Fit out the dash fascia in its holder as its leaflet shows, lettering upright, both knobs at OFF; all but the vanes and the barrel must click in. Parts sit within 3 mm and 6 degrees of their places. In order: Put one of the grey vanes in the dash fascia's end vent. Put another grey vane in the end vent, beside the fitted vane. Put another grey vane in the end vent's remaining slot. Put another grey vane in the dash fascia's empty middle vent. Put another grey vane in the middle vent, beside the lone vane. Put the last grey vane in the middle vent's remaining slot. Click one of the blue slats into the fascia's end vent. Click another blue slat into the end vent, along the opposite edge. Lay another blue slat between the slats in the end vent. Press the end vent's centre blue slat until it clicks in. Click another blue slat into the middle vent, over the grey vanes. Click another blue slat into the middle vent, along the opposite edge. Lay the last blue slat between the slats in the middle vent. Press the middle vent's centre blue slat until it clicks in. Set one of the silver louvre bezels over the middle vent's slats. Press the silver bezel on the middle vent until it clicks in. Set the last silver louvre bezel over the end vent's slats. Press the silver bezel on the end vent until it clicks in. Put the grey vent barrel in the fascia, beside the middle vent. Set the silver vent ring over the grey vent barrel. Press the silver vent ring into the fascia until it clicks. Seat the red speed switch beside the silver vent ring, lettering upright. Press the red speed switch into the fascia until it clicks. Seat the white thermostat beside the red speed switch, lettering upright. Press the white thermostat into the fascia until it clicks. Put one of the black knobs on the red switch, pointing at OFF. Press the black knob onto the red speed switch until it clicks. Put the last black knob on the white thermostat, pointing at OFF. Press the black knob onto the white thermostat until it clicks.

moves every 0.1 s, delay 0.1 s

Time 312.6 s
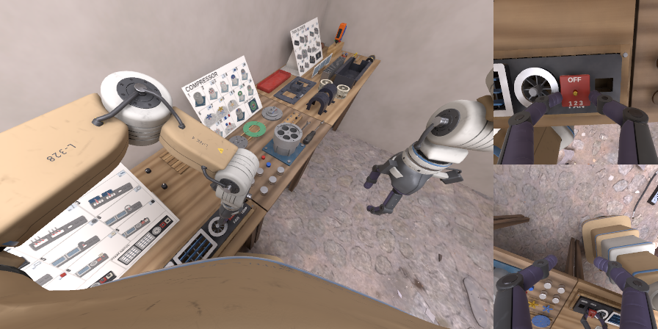C555 R580600295500600500471500404050t500466646i500533646e622512269 L485646299489599510564500577034t500525646i500475646e454544306

hold
hold
hold
L499500499501500501500
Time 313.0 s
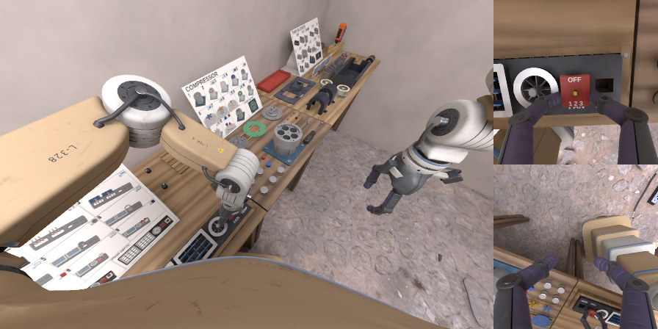C555 R580600295500600500471500404050t500466646i500533646e622512269 L485647300488599510564499577034t500525646i500475646e454545306

L499498498502500502500
L500498498
hold
L499500499
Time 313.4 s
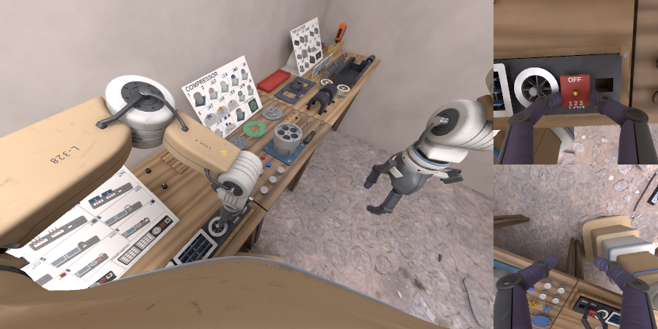C555 R580600295500600500471500404050t500466646i500533646e622512269 L485646299487598512564499577034t500526646i500475646e456545306

L498501499
L498502499
L499503499
hold
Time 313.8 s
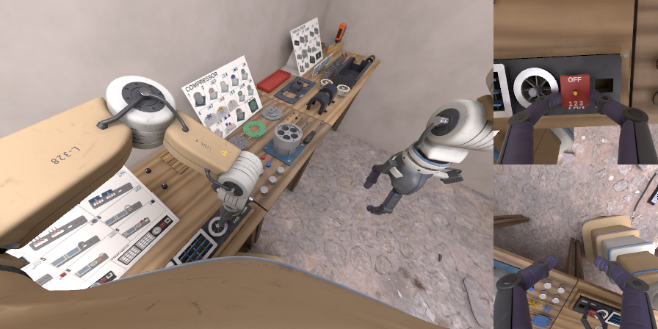C555 R580600295500600500471500404050t500466646i500533646e622512269 L485647300487598512564499577034t500526646i500475646e456545306

hold
hold
L499500499
L499498499
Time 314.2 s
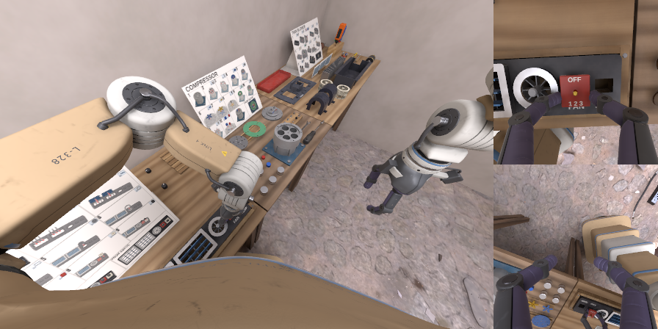C555 R580600295500600500471500404050t500466646i500533646e622512269 L485647300487598512564499577034t500525646i500475646e456545306

L498498499
hold
hold
hold
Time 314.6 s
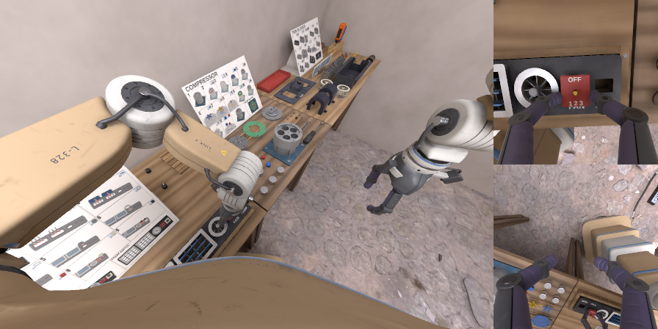C555 R580600295500600500471500404050t500466646i500533646e622512269 L485646299487598512564499577034t500526646i500475646e455545306

L499498499
L499497499
hold
hold
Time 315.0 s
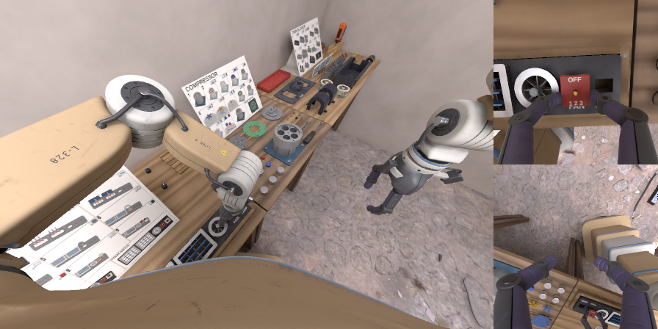C555 R580600295500600500471500404050t500466646i500533646e622511269 L485646299487598512564499577034t500526646i500475646e455545306

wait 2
L500499500
hold
L499500499
hold
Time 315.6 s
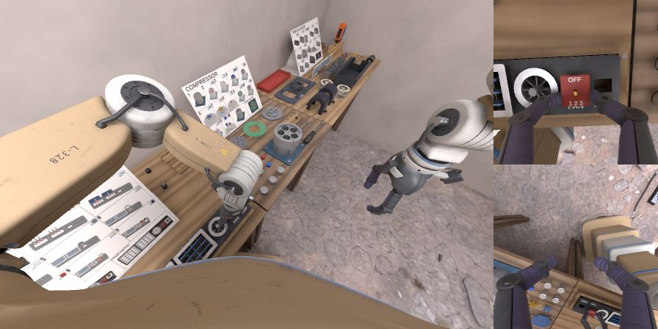C555 R580600295500600500471500404050t500466646i500533646e622511269 L485646300487598512564499577034t500526646i500475646e456545306

L499501499
L499502499
L499502499
hold
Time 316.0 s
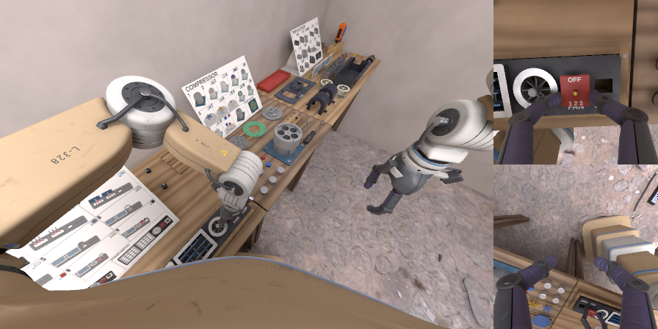C555 R580600295500600500471500404050t500466646i500533646e622512269 L485647300487598512564499577034t500525646i500475646e456545306

hold
L499500499
L499499499
L499499498
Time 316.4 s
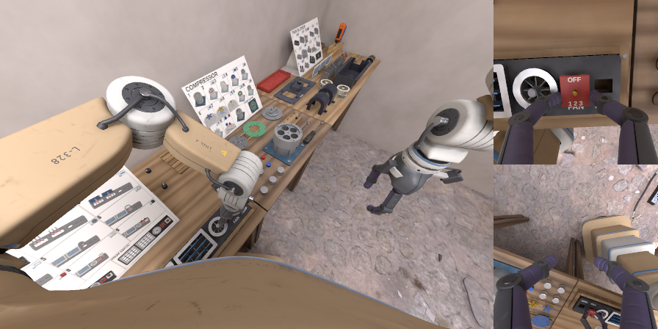C555 R580600295500600500471500404050t500466646i500533646e622512269 L485647300487598512564499577034t500525645i500475646e456545306

hold
hold
L498500498
hold
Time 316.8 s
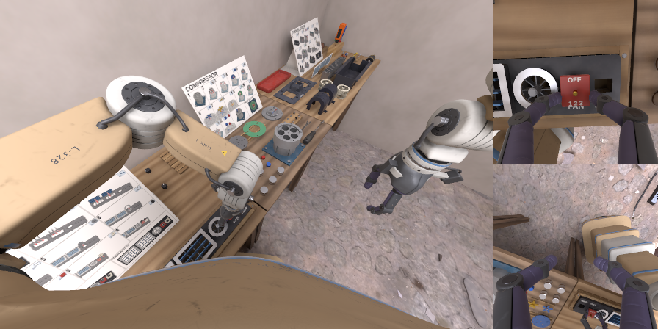C555 R580600295500600500471500404050t500466646i500533646e622512269 L485646300487598512564499577034t500525646i500475646e456545306

hold
L499500499
hold
L499500499
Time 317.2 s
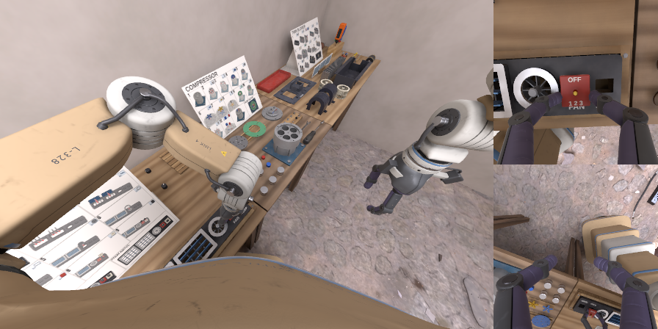C555 R580600295500600500471500404050t500466646i500533646e622511269 L485647299487598512564499577034t500525646i500475646e456545305

hold
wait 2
L499499499t500491498i500512497
Lt500499500i500501500
Lt500502500i500498500
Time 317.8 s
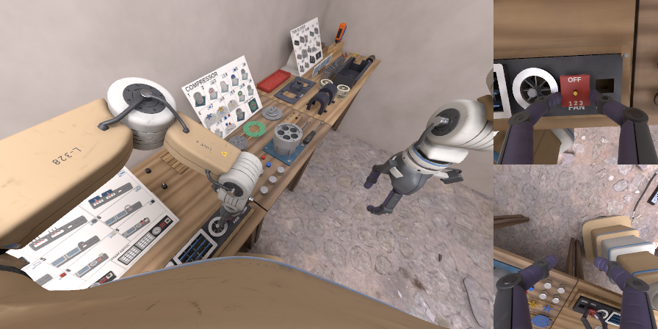C555 R580600295500600500471500404050t500466646i500533646e622511269 L485647299487598512564499577034t500526646i500475646e456546305

Lt500504500i500496500
Lt500505500i500495500
Lt500505500i500494500
Lt500503500i500494500
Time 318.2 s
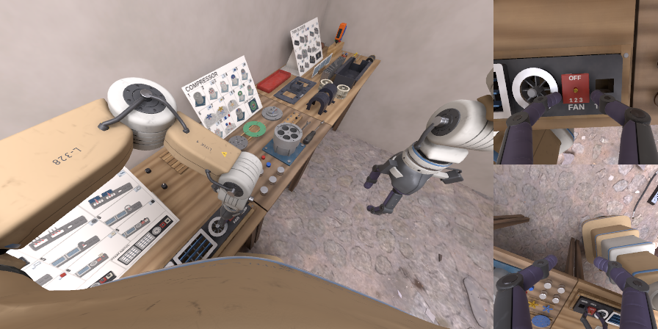C555 R580600295500600500471500404050t500466646i500533646e622511269 L485647299487598512564499577041t500530646i500472646e456546305

Lt500501500i500494500
L499498499i500495500
L499496499
L499495499i500499501
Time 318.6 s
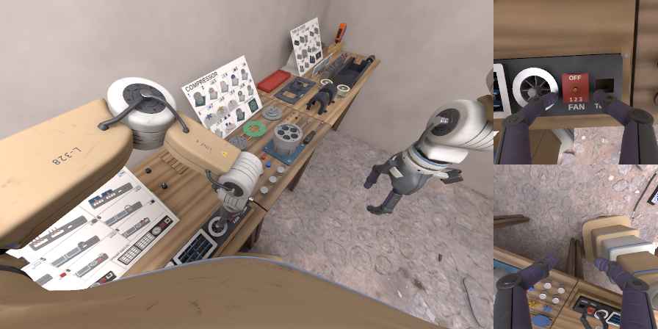C555 R580600295500600500471500404050t500466646i500533646e622511269 L485647299487598512564499577050t500533646i500466646e456546305

Li500502501
Li500503500
hold
hold
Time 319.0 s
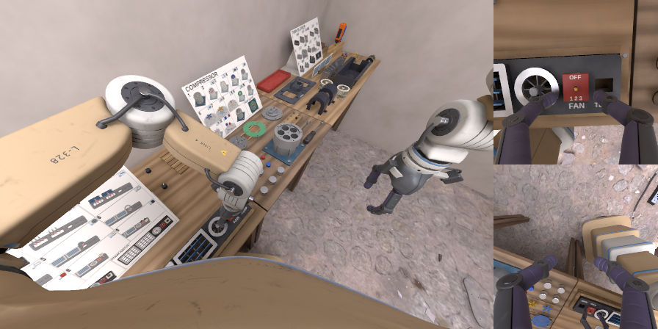C555 R580600295500600500471500404050t500466646i500533646e622511269 L485646299487598512564499577049t500533646i500467647e455545306

Lt500488500i500512500
hold
Lt500488500i500512500
Lt500497499i500504499
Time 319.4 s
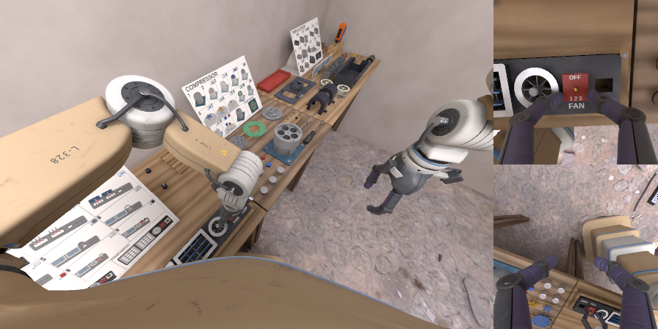C555 R580600295500600500471500404050t500466646i500533646e622512269 L485646299487598512564499577029t500522646i500477647e455545306

Lt500492497i500511496
Lt500498499i500503499
Lt500493498i500510497
Lt500489496i500515494
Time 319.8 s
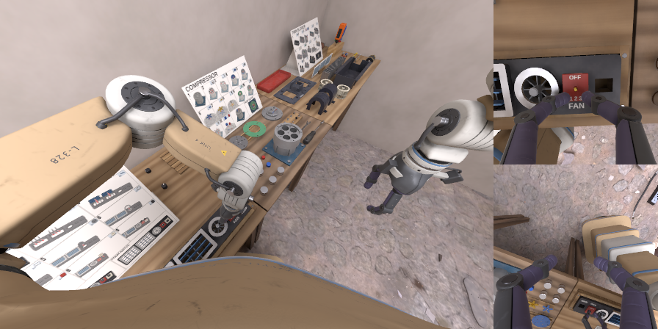C555 R580600295500600500471500404050t500466646i500533646e622512269 L485646299487598512564499577015t500516644i500485644e455545306

Lt500501501i500500501
Lt500498500i500504500
L498499500498500498500t500508504i500490505
L496500502496500495500
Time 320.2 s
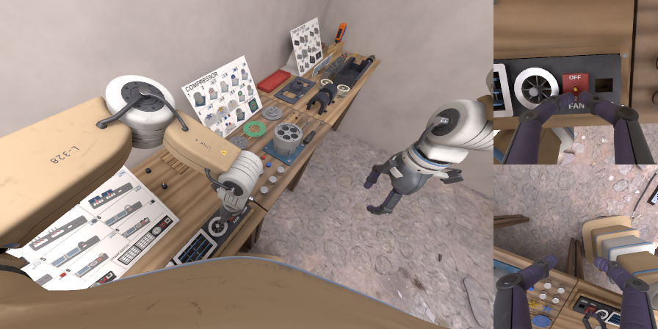C555 R580600295500600500471500404050t500466646i500533646e622512269 L485646299487598512564499577004t500512644i500491643e455545306

L494500503494499492500t500505502
L493501504492499491500
L495502503493500493500
L497504501496500496500i500499500
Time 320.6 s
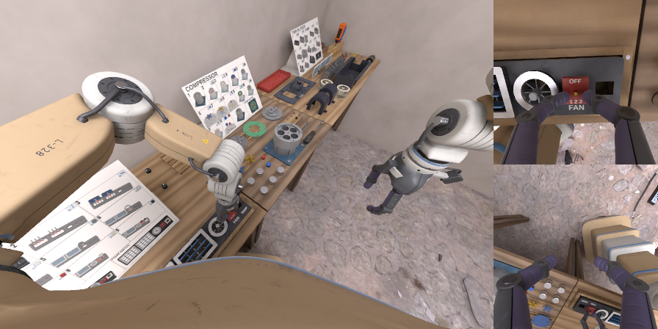C555 R580600295500600500471500404050t500466646i500533646e623511269 L484647301497600502563500578017t500517646i500484647e445545309

L498505499
L499506498500500499500
L499507499
hold
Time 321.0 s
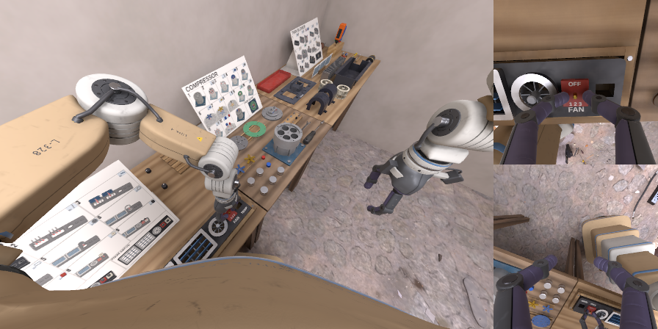C555 R580600295499600500471500404050t500466646i500533646e623512269 L484648301499600500563500577017t500518646i500484645e442546310

L499502499t500497499i500501500
L499495498t500494498i500507499
L499490498t500490496i500513496
L499487498t500490496i500512496
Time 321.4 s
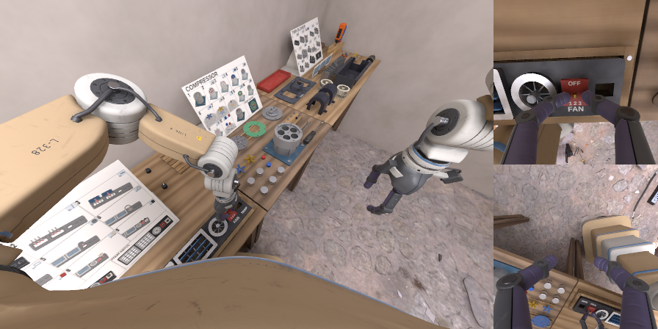C555 R580600295500600500471500404050t500466646i500533646e623512269 L484647301500600500563500577010t500514645i500487645e441546309

L499490499t500506502i500494503
hold
L499498499
hold
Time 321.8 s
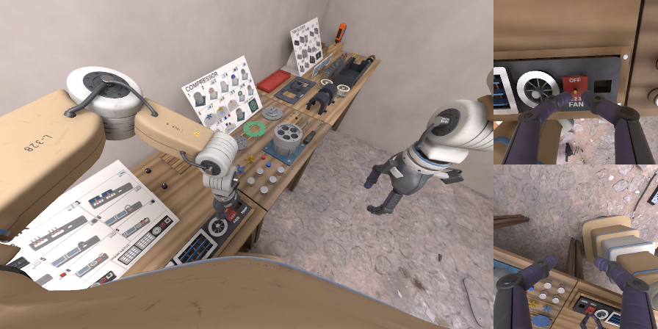C555 R580600295500600500471500404050t500466646i500533646e623512269 L484644301500600500563500577014t500516646i500486646e441543310

Li500498500
L496496501t500510500i500489500
L491491504t500519500i500480500
L480490510
L465493519500501500500
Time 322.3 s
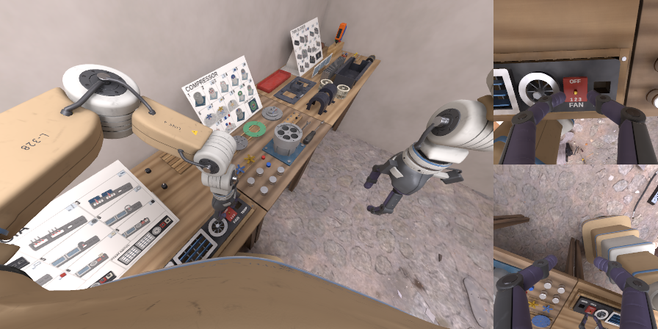C555 R580600295499600500471500404050t500466646i500533646e622512269 L482643302500600500563500577036t500527646i500475647e439542310

L454498526500502500500
L449499530500502499500
L447499531500502500500
L448499530500502500500
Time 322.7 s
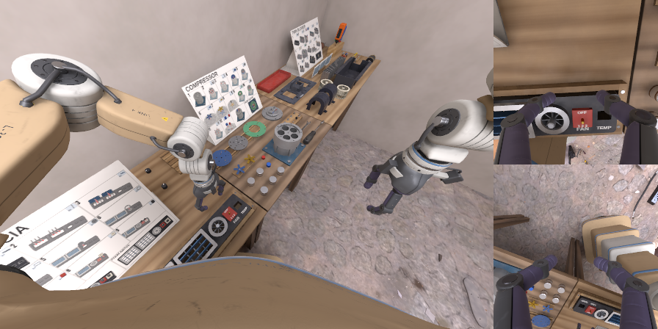C555 R580600295499600500471500404050t500466646i500533646e623512269 L466642312500600500565500576056t500537646i500464647e423539310

L448499530e461499491
L448499531500502500500e465501490
L448500530
L448500530501502500500
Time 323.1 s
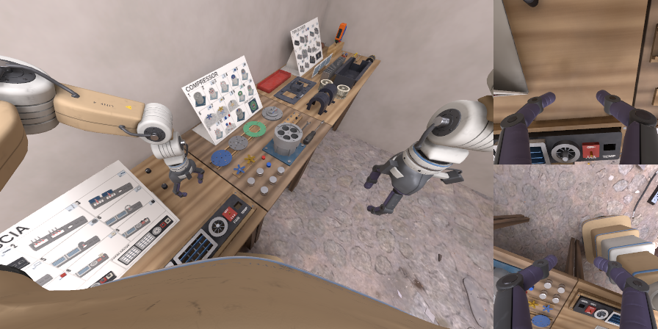C555 R580600295499600500471500404050t500466646i500533646e623512269 L445642325500600500567500574056t500537646i500464647e406538307

L449499530e480504492
L449499530501502500500e485506492
L447498525e488506495
L445497516500500501500e486507492
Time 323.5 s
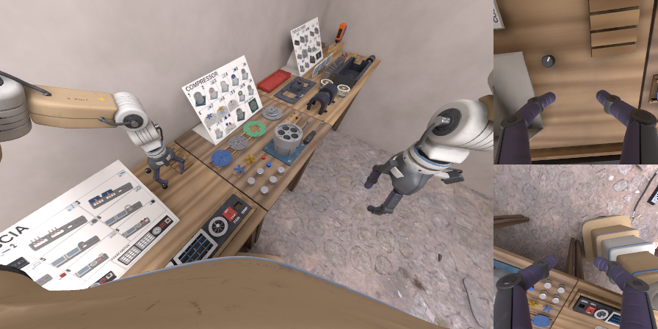C555 R580600295500600500471500404050t500466646i500533646e623512268 L424642338501600500569500573056t500537646i500464647e397539303

L445496502500498501500
L443495488501497501500
L446492479501496500500
L449496475500496500500e469502474
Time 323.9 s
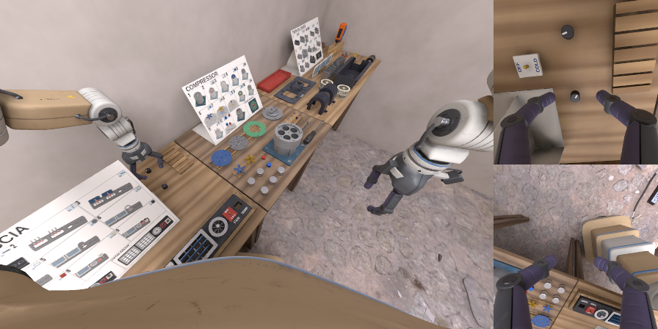C555 R580600295500600500471500404050t500466646i500533646e623512268 L401641341500600500567500574056t500537646i500464647e387539297

L458504480500496500500
L472516486
L488522493500499501500
L497518497
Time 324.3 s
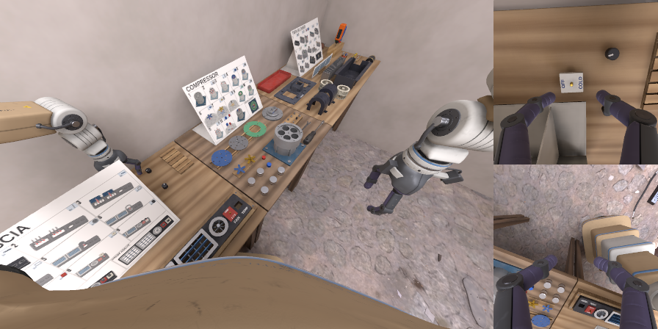C555 R580600295500600500471500404050t500466646i500533646e624512269 L383644333501600500564500577056t500537646i500464647e378542289

L500511498
L501504499
hold
L501498499
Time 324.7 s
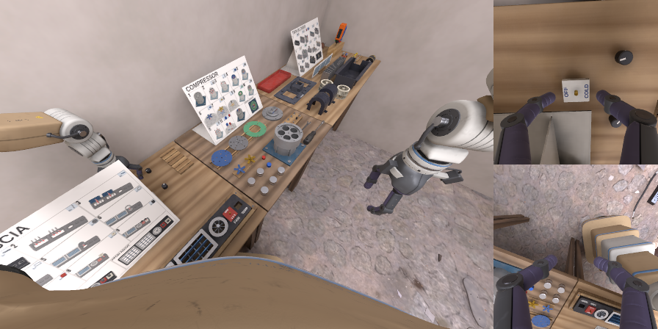C555 R580600295500600500471500404050t500466646i500533646e623512269 L382649332500600500563500577056t500537646i500464647e379545289

hold
L501501499
L502508498
L503512498
L502512498
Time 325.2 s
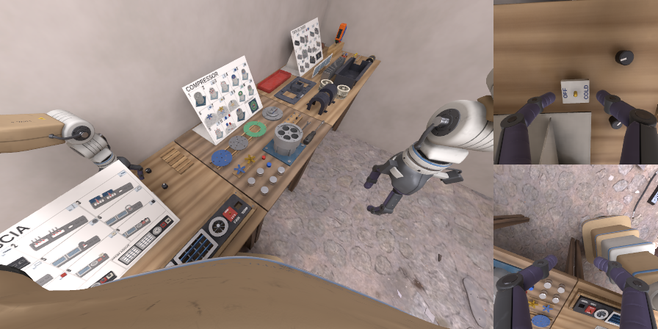C555 R580600295500600500471500404050t500466646i500533646e623512269 L383651332500600500563500577056t500537646i500464647e379546290

L501509499
hold
hold
hold
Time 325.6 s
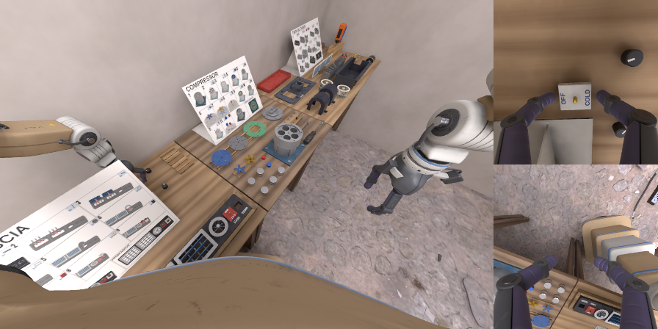C555 R580600295500600500471500404050t500466646i500533646e623512269 L383656332500600500563500577056t500537646i500464647e381549290

hold
hold
L502498499
hold
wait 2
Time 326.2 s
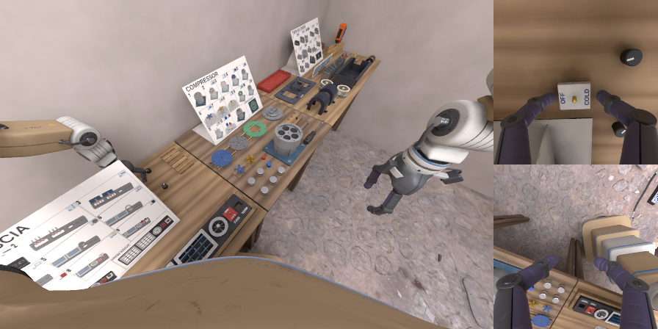C555 R580600295500600500471500404050t500466646i500533646e623512269 L383655332500600500563500577056t500537646i500464647e381549290

Lt500495500i500505500
hold
Lt500495500i500505500
Lt500495500i500505500
Lt500495500i500505500
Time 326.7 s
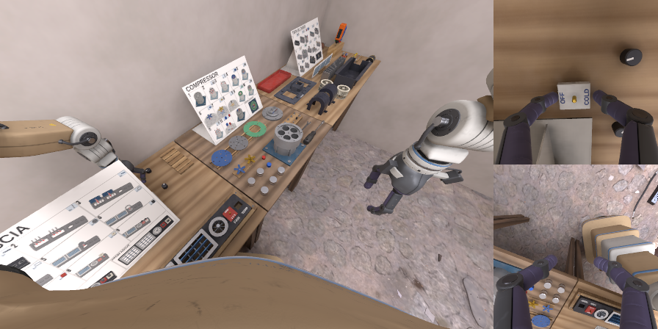C555 R580600295500600500471500404050t500466646i500533646e623512269 L383655332500600500563500577046t500531646i500468647e381549290

Lt500495500i500505500
Lt500498499i500503499
Lt500492498i500513497
Lt500486496i500522493
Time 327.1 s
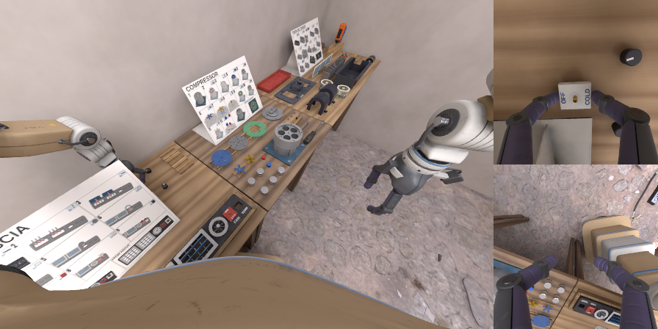C555 R580600295500600500471500404050t500466646i500533646e623512269 L383655332500600500563500577041t500528646i500471647e381549290

Lt500483495i500525492
L500494499t500482494i500525491
L501485499
L503473500t500483495
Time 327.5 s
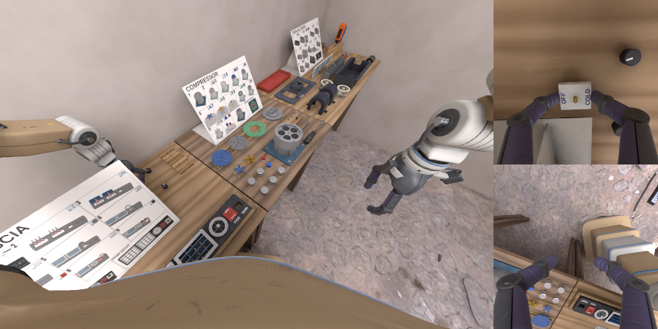C555 R580600295500600500471500404050t500466646i500533646e623512269 L383654332500600500563500577038t500527646i500472646e380548290

L506461501500502500500
L516460506500507500500
L534474514500514500500
L550488519499520500500
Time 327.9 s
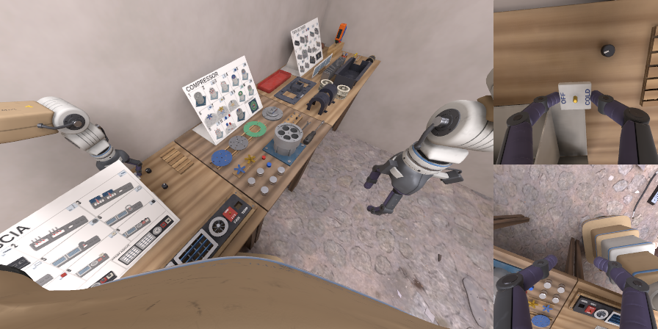C555 R580600295500600500471500404050t500466646i500533646e624512269 L388641335500600501568499573038t500527646i500472646e378541289

L557497519499523500500
L557499510500523500500
L559499496500524500500
L557498484500524500500e523495515
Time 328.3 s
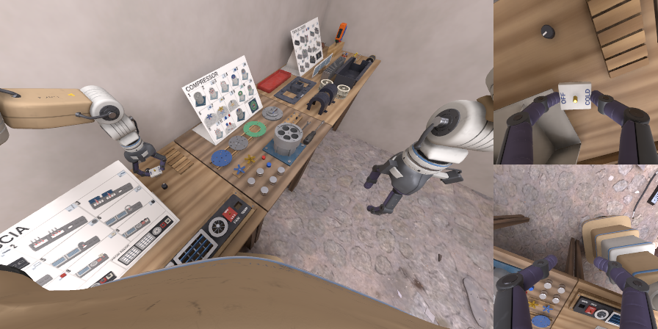C555 R580600295500600500471500404050t500466646i500533646e623512268 L410640340500600500588500547038t500527646i500472646e389540298

L556498479500523499500
L555497478500523499500
L557498477500523499500
L556498478500523500500
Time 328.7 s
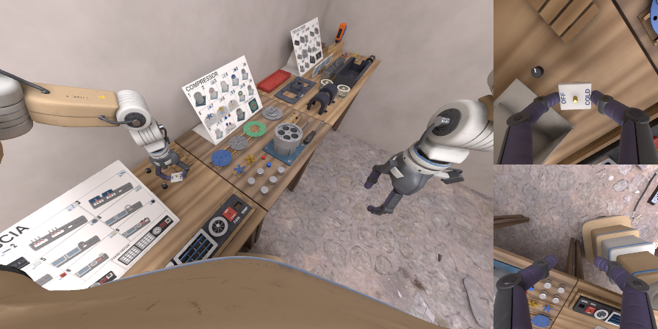C555 R580600295500600500471500404050t500466646i500533646e623512269 L434639333500600500599500515038t500527646i500472646e398538304

L556498477500523500500
L556498477500523500500
L556498477500523499500
L555497477499523499500
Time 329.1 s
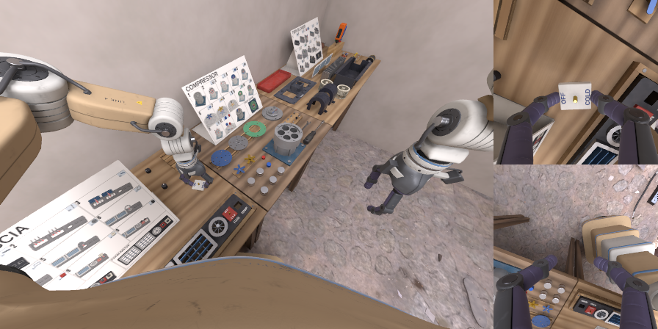C555 R580600295500600500471500404050t500466646i500533646e623512269 L457639324499600501598501482038t500527646i500472646e413538309

L554498477499523500500
L552498478500522500500
L550498479500521499500
L542502483500518499500
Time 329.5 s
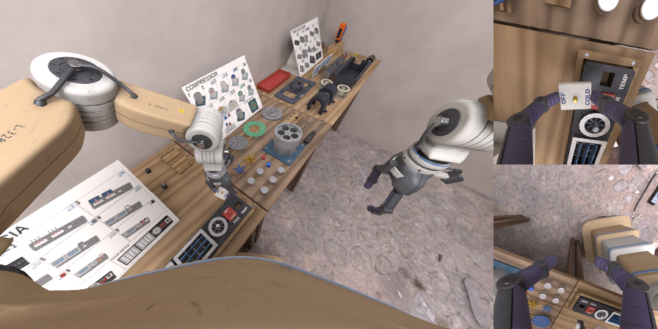C555 R580600295500600500471500404050t500466646i500533646e623511269 L480638315499600500587501451038t500527646i500472646e433539311

L531509487500513499500
L518513492500508499500
L507513496
L501510498
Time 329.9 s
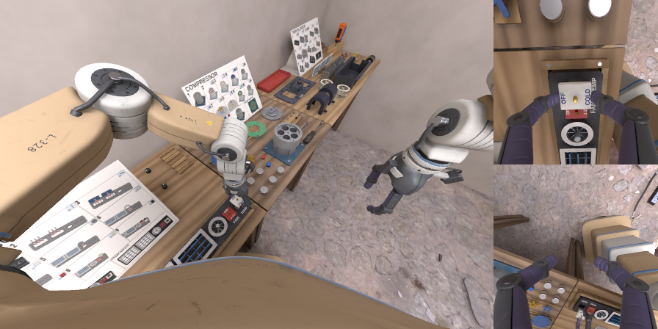C555 R580600295500600500471500404050t500466646i500533646e622511269 L491643310500600499578500437038t500527646i500472646e446542309

hold
L498500499501500500500
hold
hold
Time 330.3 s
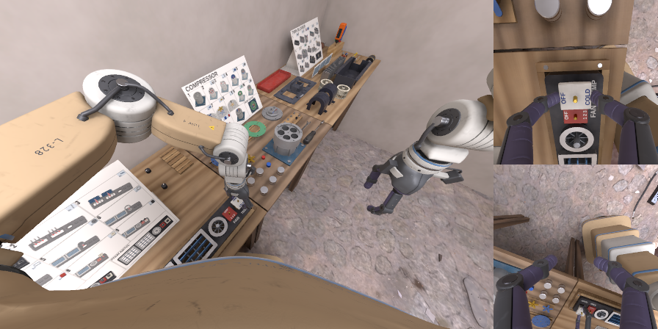C555 R580600295500600500471500404050t500466646i500533646e623511269 L491645310500600500578500437038t500527646i500472646e447544308

hold
hold
L498499499
hold
L498499499
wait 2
L498501498
L497503498501501500500
